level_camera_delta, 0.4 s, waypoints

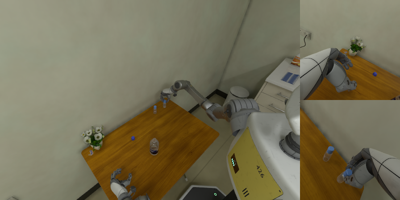R 134 927 1006, -1 100 0, -88 -1 47, 15, tips 16 33 134, 26 66 136, 7 62 135, -11 44 66. L -146 894 359, 23 52 82, 96 0 -27, 46, tips 14 -20 134, 25 -81 135, 7 -82 135, -11 -44 71. Camera 1017, 0 67 74, 100 0 0

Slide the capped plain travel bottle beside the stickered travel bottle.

R461497475500500500485t501512497i499492498m500495498r500501495 L500500500500500500501t500500500i500500500m500499501r500501500
